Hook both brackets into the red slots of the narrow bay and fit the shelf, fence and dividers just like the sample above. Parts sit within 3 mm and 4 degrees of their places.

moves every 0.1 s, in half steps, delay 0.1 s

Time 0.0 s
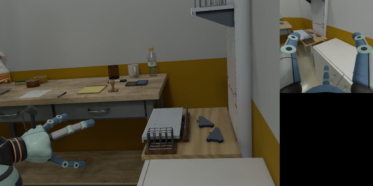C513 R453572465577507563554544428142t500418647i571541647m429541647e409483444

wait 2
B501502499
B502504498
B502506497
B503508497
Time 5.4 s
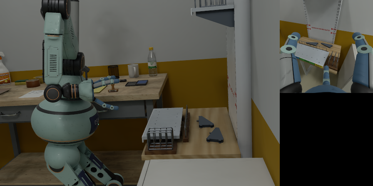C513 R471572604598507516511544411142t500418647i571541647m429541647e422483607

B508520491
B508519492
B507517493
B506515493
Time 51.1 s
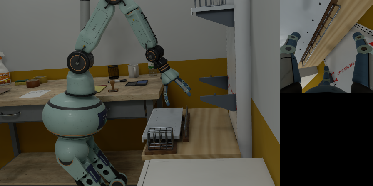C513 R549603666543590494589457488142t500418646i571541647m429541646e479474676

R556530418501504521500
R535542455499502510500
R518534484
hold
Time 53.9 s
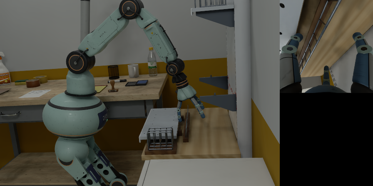C513 R557623652531595495594469484142t500422648i571541647m429541646e494490669

R470502505t500491497
R473500506t500499498i495497500m505497500
R483496504t500509499i489494500m511494500
R497488499i490494500m510494500
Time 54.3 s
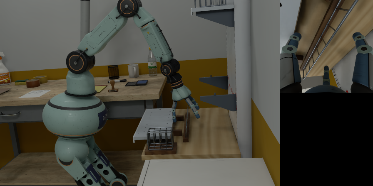C513 R552623653531595495594469484136t500423647i566538647m434538647e492488669

R503474498t500510500i491495500m510494500
R502462499t500507500i491494500m510494500
R500456500t500506500i491494500m510494500
R500456500t500505500i491495500m510494500
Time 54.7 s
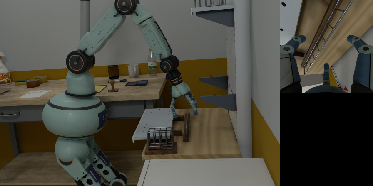C513 R552615653531595495594469484110t500435647i554531647m447531647e488483670

R499474498t500506500i491495500m510494500
Rt500507500i490495500m510494500
Rt500508500i490494500m510494500
Rt500509500i490494500m510494500
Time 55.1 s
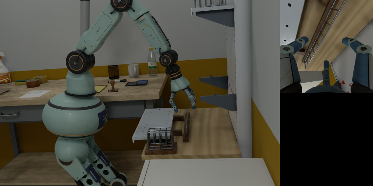C513 R552612653531595495594469484091t500441647i545526647m457525647e486481671

Rt500509500i490494500m509495500
Rt500509500i496497500m505498500 B498500500
Rt500509500i495497500m503498500 B491498500
Rt500511500 B479496501
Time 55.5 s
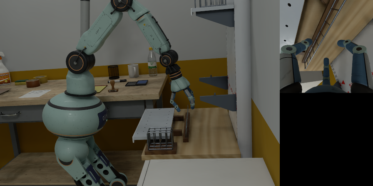C513 R552612653530595495594469484070t500452647i536520647m466520647e484481671

R496496501t500502499i494497499m506497499 B467494502
Rt500503500i499499500m501500500 B456492502
Rt500503500 B448491502
Ri501501500m498501500 B442490503
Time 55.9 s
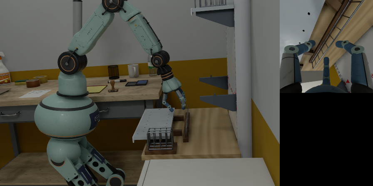C513 R533612654530595495594469485060t500459647i532518647m468519647e466481671

B438489503
B437488503
B438489503
B443490503
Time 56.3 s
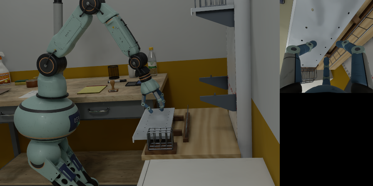C513 R508612655531595495594469485060t500462647i533519647m467519647e438481671

R503502501 B450491502
B457492502
B467494502
B480496501
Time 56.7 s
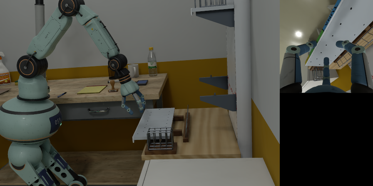C513 R485612655531595496594469486060t500462647i533519647m467519647e419481671

B492499500
hold
hold
hold
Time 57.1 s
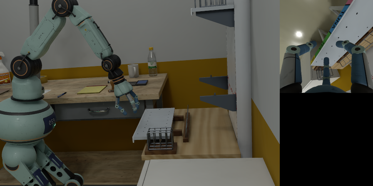C513 R484612655531595496594469486060t500462647i533519647m467519647e417481671

hold
hold
hold
R499508498493500490500
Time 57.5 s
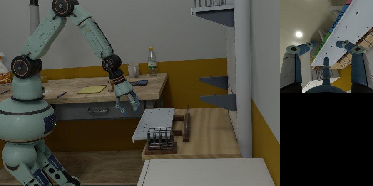C513 R484612655531595496594469486060t500462647i533519647m467519647e417481671

R495516496487502480500
R494518499488502474500
R495518508493500471500
R496518512498498471500
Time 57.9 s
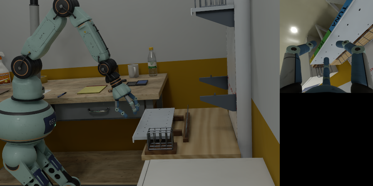C513 R483615655544589488588454488060t500462647i533519647m467519647e418482672

R495518510496498469500
R494526513496500457500
R494540520498498442500
R492546524496498431500
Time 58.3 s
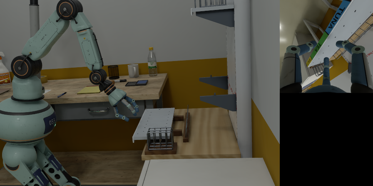C513 R483621659572568488567427491060t500462647i533519647m467519647e427492670

R488544522492500429500
R492540517489502431500
R510536512487502437500
R527530504489500447500
